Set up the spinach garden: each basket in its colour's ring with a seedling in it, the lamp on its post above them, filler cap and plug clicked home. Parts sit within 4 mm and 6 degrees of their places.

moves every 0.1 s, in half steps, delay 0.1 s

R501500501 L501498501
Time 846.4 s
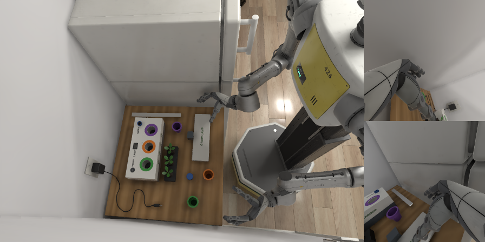C566 R495766375433568469461504592104t509490633i525612635m507613635r489613631e595748433 L519763268406484531533487594104t509510633i525388635m507387635r489387631e654738293

Li499500500m500502500
Li497500500m499521498r499511501
R501498501 Li494500500m498547484r499545493
Li493500500m500557458r500563468
Lm501539455r501551444
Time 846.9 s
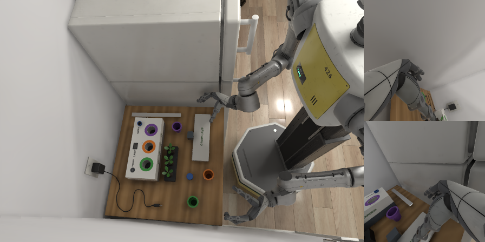C566 R495766375433568469461504592104t509490633i525612635m507613635r489613631e595748433 L519763268406484531533487594093t509510633i521388635m505414631r488407632e654738293

Lm502515469r502522452
hold
Lm500501493r500500492
Lt500498501i499501500
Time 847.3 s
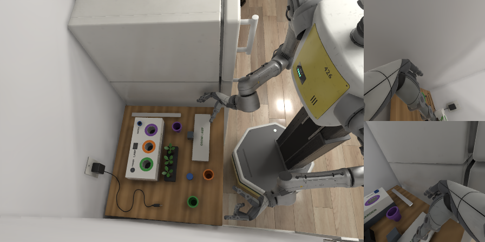C566 R495766375433568469461504592104t509490633i525612635m507613635r489613631e595748433 L519763268406484531533487594073t509510633i517389635m507453585r489457574e654738293

R507502493493500505500 L496490504494504495500t501494501i500504501m500500497
R515506484481498512500 L489476512488510486500t502491500i500506500
R520504478470496521500 L484462521482518478500t502490500i500507499
R520498475463494526500 L483454528476522473500t501494499i500507499
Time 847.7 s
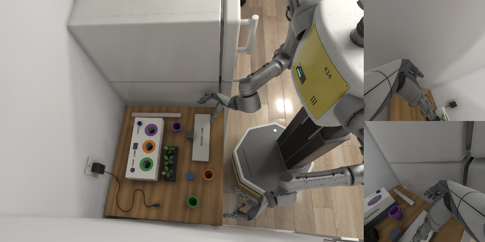C566 R496767373431563465461508592104t509490633i525612635m507613635r489613631e597748434 L518761269407490534535489593064t510504635i516395636m507453581r489457571e653739298

R516488477460490529500 L482450529472524469500t501495499i500508499e451510601
R512480478462488530500 L477452528472524469500t501496500i500505500e458510543
R512474475463484529500 L476454527473524467500t501495500i500505500e469514496
R513470474465482527500 L476454527473524467500t501495500e474518463
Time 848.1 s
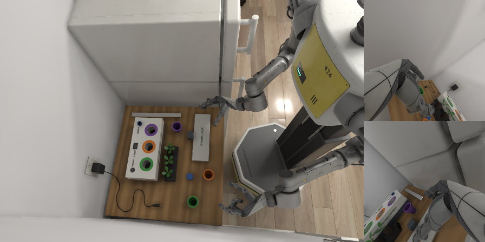C566 R499764368424537447452523585104t509490633i525612635m507613635r489613631e603745441 L514752276414517549549497587050t511495634i516405635m507453580r489457571e645741318

R519468476463478526500 L476452527472524469500t500494500i500507500m500500499e473522432
R524466479462476525500 L474450528473526470500t501480499i501521498m500500497r500499497e467522405
R532470480464472522500 L477456525476522473500t500499500i500501500m500501500r500499500e465516395
R540472480465470517500 L483466519481516480500i499492500m500500501e468510401
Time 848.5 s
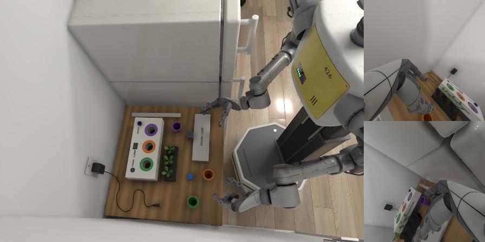C566 R503756362429507430435534569104t509490633i525612635m507613635r489613631e606742449 L509744282431545556563500577035t513486634i517416635m507453579r489457570e638745306

R552482482467466513500 L492480512488510486500i499488501e478504429
R562490486469462507500 L497492506
R576508493473460500500
R587524503477460493500 L503498503
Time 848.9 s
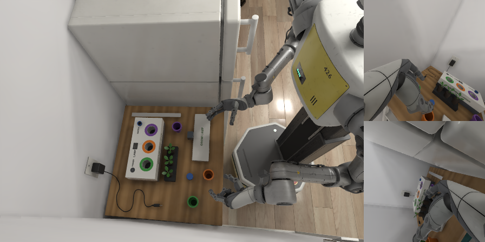C566 R513751357448483416419540542104t509490633i525612635m507613635r489613631e611737457 L507740284441558556569500572043t512489634i516408636m507453580r489456571e634746291

R591544513482466484500
R587558520486474477500
R579568529491484471500e597460477
R574574535497494468500e564462498 L501500499
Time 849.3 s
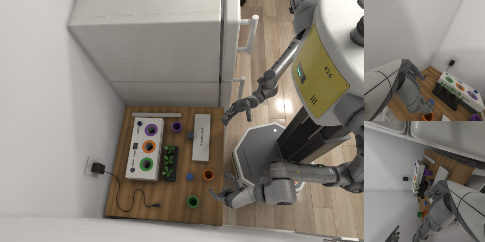C566 R532759359467474409417553515104t509490633i525612635m507613635r489613631e625729460 L507740284441558557569500572043t512490634i516408636m507453580r489456571e634746291

R567576542500502467500e532466521
R560578549503508470500e512470535
R555578555506514470500e507472534
R554578557508518470500e511474524
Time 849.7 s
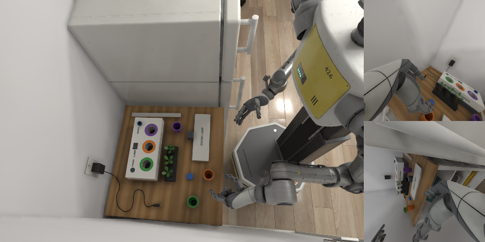C566 R546775367463482409431571514104t509490633i525612635m507613635r489613631e635722462 L507740284441557557569500572043t512490634i516408636m507453580r489456571e634746291

R554578560513522471500e518476513
R554574560514524472500e519478509
R555570561516524474500e517480508
R555566564519524476500e508482512
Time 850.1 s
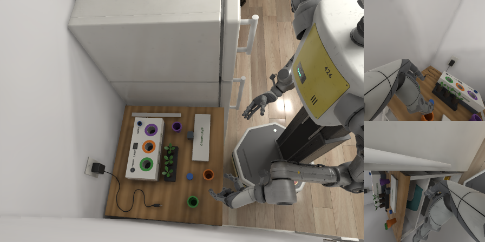C566 R556792380447498415450582529104t509490633i525612635m507613635r489613631e638716465 L507740284441557557569500572043t512490634i516408636m507453580r489456571e634746291

R556562567520524478500e508484512
R556560567520524478500
R551552557519522479500
R539540543515516484500
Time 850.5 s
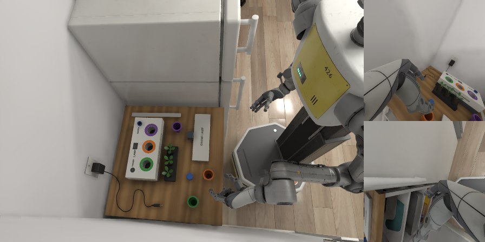C566 R567806394434518427470583547104t509490633i525612635m507613635r489613631e641713467 L507740284441557557569500572043t512490634i516408636m507453580r489456571e634746291

R522524526508510491500
R509510511504504496500
hold
hold
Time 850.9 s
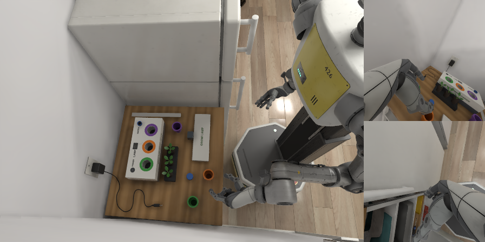C566 R573812401430528434481581555104t509490633i525612635m507613635r489613631e643712466 L507740284441557557569500572043t512490634i516408636m507453580r489456571e634746291

hold
hold
B500500499
B500498492
B501495480
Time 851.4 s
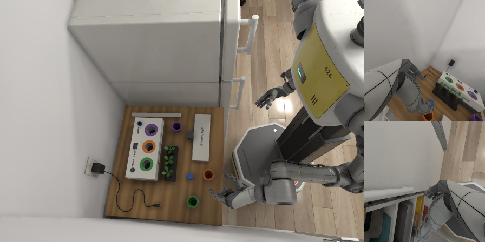C566 R573812401431529434481581555104t509490633i525612635m507613635r489613631e643712466 L507740284441557557569500572043t512490634i516408636m507453580r489456571e634746291

B502492466
B502490453
B503487442
B503485433
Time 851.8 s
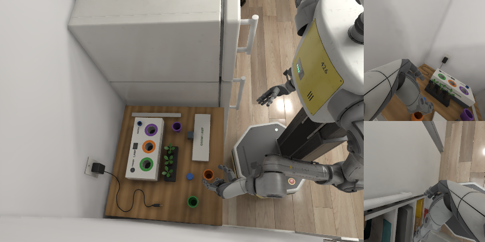C566 R575812407425529440486581557104t509490633i525612635m507613635r489613631e651712466 L500740296446557562575500566043t512490634i516408636m507453580r489456571e626746292

B503483427
B503482423
B503482421
B503482423
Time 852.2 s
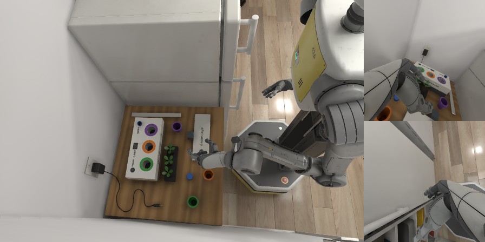C566 R583812420414529457498581558104t509490633i525612635m507613635r489613631e669712462 L486740327460557571587500549043t512490634i516408636m507453580r489456571e610746297

B503483427
B503485434
B502487443
B502490454
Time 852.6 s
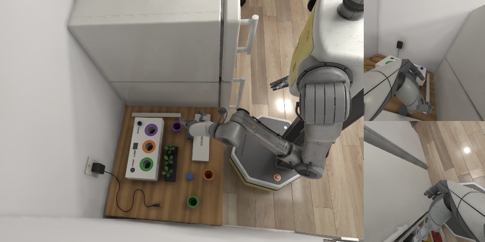C566 R594812431407529476510581557104t509490633i525612635m507613635r489613631e687712454 L480740361476558578596500530043t512490634i516408636m507453580r489456571e594746306

B501492466
B501496480
hold
hold
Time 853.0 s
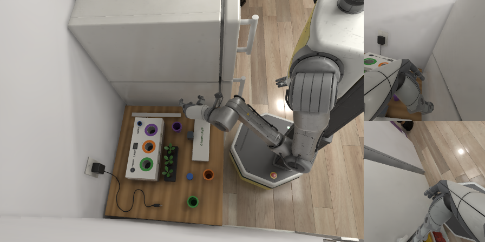C566 R600812436405529485516581556104t509490633i525612635m507613635r489613631e695712448 L480740377484558580598500520043t512490634i516408636m507453580r489456571e587746311

hold
hold
hold
hold
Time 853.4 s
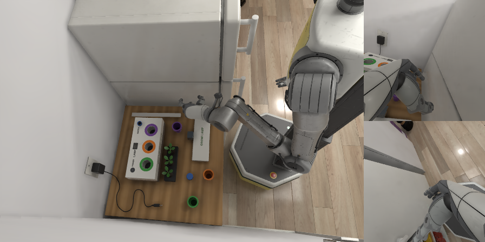C566 R600812435405529486516581556104t509490633i525612635m507613635r489613631e695712448 L479740378484557580598500519043t512490634i516408636m507453580r489456571e587746311

L506504476500486500500e526492492
L513510444499472499500e553484483
L520512418500462497500e572474474
L523516400501456499500e581466468
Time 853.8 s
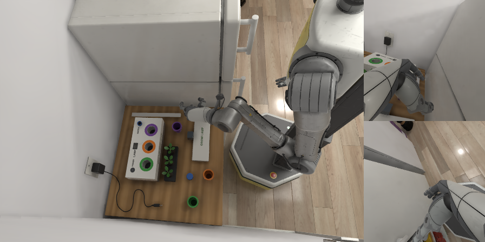C566 R600812436405529486516581556104t509490633i525612635m507613635r489613631e695712448 L480741372477558578596499529043t512490634i516408636m507453580r489456571e592745309

L525518393500456500500e580462465
L523520391499458499500e574460470
L520522394500458497500e564460474
L519522396500458497500e556462477
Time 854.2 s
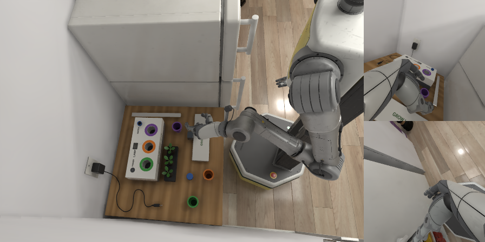C566 R600812435405529486516581556104t509490633i525612635m507613635r489613631e695712448 L485744351455558568583498556043t512490634i516408636m507453580r489456571e608737302

L518524394499458499500e549466479
L517524392499458499500e540468477
L516524393499458499500e531470474
L516524393499458499500e525476482
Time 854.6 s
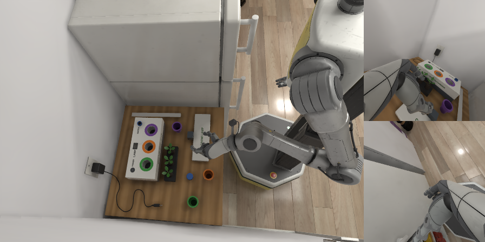C566 R600812435405529486516581556104t509490633i525612635m507613635r489613631e695712448 L488749328439559552563498577043t512490634i516408636m507453580r489456571e618730297

L512526395499458499500e518482486
L511528396500458497500e513494504
L509530395500456497500e504498504
L508532396499456499500e496504502
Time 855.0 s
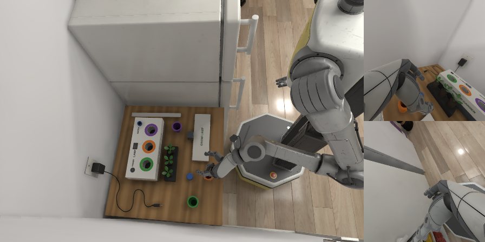C566 R600812435405529486516581556104t509490633i525612635m507613635r489613631e695712448 L491754305427560532539497592043t512490634i516408636m507453580r489456571e622725294

L503534395499456499500e488514511
L499538400500458497500e478528524
L491540411500460497500e469534528
L487540428499464499500e459538527
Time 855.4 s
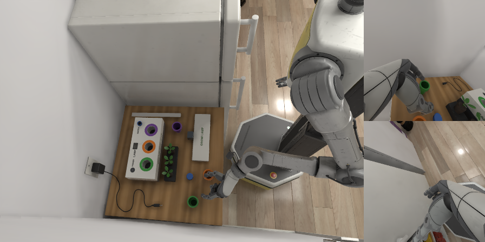C566 R600812435405529486516581556104t509490633i525612635m507613635r489613631e695712448 L493761283421561510510497599043t512490634i516408636m507453580r489456571e621727295

L482534451499472499500
L482528473499482499500
L487516488499490499500
L493508496
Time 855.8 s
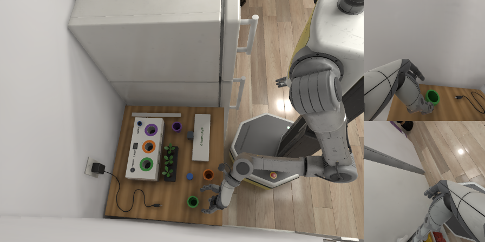C566 R600812435405529486516581556104t509490633i525612635m507613635r489613631e695712448 L490768271421561494491497600043t512490634i516408636m507453580r489456571e613734300

hold
hold
hold
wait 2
L496502502
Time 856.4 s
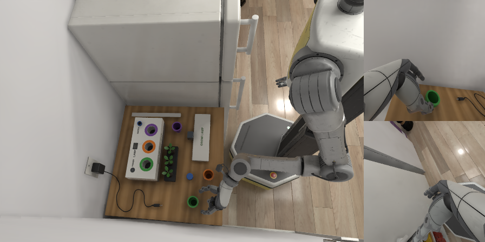C566 R600812435405529486516581556104t509490633i525612635m507613635r489613631e695712448 L489769270421561493489498599043t512490634i516408636m507453580r489456571e612735300

hold
hold
hold
L486514504
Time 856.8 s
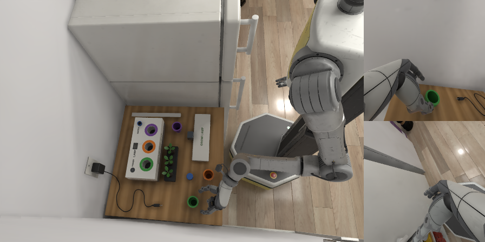C566 R600812435405529486516581556104t509490633i525612635m507613635r489613631e695712448 L489769270421561493489498599043t512490634i516408636m507453580r489456571e612735300

L472532504
L461542505e459518503
L460542502501498499500t500499500i500501500e459516501
L467534500t500498500e465514500
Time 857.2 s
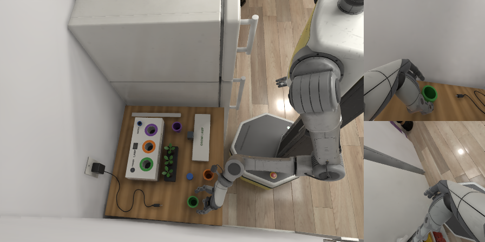C566 R600812435405529486516581556104t509490633i525612635m507613635r489613631e695712448 L483776271421561492489498599043t512490634i516408636m507453580r489456571e607738301

L477526498t500493500i500506500m500500498r500500498
L487512499t500501500i500499500m500500501r500501500
L496502502t500497500i501504500m500501500
Lt499502500i500499500m500500501
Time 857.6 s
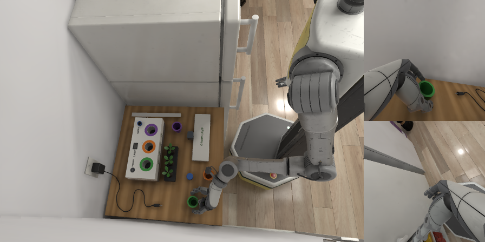C566 R600812435405529486516581556104t509490633i525612635m507613635r489613631e695712448 L479780271422562492488497599039t512487634i516411636m507453580r489457571e601740302

Li500501500
Lt501498500i500503500
Lt501493500i500507500
Lt502490500i500510500
Lt501491500i500505499
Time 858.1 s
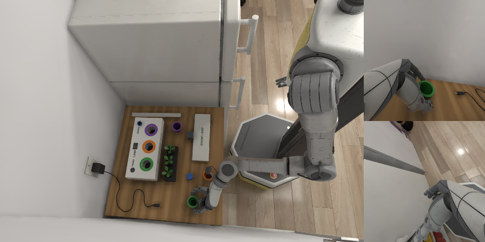C566 R600812435405529486516581556104t509490633i525612635m507613635r489613631e695712448 L479780271422562492488497599034t513484634i516415636m507453580r489457571e601740302

Lt499503500
Lt499500500i500506499m500500499r500499499
Lt500495499i501510499m500500496r500500497
Lt500489499i501510499
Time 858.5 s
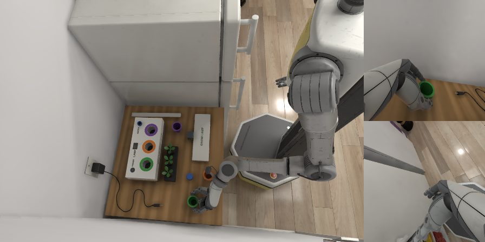C566 R600812435405529486516581556104t509490633i525612635m507613635r489613631e695712448 L479780271422562492488497599030t513483634i516420635m507453580r489457571e601740302

Lt501489498m500500497r500500497
Lt501487498i501511498m500500497r500500497
Lt501488498i501512498m500500497r500500497
Lt501488498m500500497r500499497
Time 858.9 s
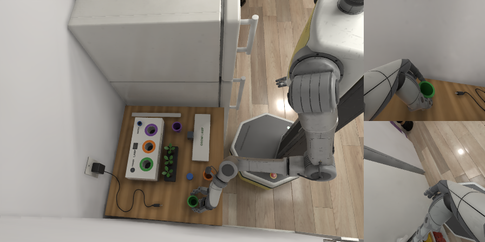C566 R600812435405529486516581556104t509490633i525612635m507613635r489613631e695712448 L479780271422562492488497599028t513481634i516421635m507453575r489457567e601740302

L499496501t501488498m500500497r500499497
L497480500t500488498m500500497r500499497
L494460503t500489499m500500497r500499497
L484436512500502500500t500489499m500500497e492498485
